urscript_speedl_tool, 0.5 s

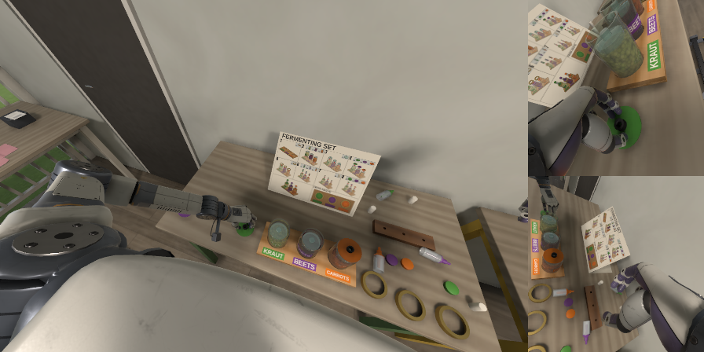R 567 340 132, 0 100 0, -50 0 87, 44, tips 15 17 124, 24 76 125, 6 77 125, -10 40 66, -21 39 60. L -84 743 298, 4 100 1, -98 4 -21, 34, tips 15 -22 125, 23 -71 126, 6 -71 125, -10 -40 66, -21 -39 59. Base. Head 20 52. Camera 767, 0 79 61, 100 0 0

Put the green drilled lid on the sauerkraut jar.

speedl(in_tool([0.000, 0.000, 0.000, 0.00, 0.00, 0.00]), a=5) # right
rq_move(137) # right
set_thumb([0.000, 0.000, 0.000]) # right
set_index([0.000, 0.000, 0.000]) # right
set_middle([0.000, 0.000, 0.000]) # right
set_ring([0.000, 0.000, 0.000]) # right
set_little([0.000, 0.000, 0.000]) # right
speedl(in_tool([0.000, 0.000, 0.000, 0.00, 0.00, 0.00]), a=5) # left
rq_move(215) # left
set_thumb([-0.001, -0.020, 0.000]) # left
set_index([0.000, 0.022, 0.000]) # left
set_middle([0.000, 0.018, 0.000]) # left
set_ring([0.000, 0.000, 0.000]) # left
set_little([0.000, 0.000, 0.000]) # left
set_base([0.000, 0.000, 0.000])
set_head([0.00, 0.00])
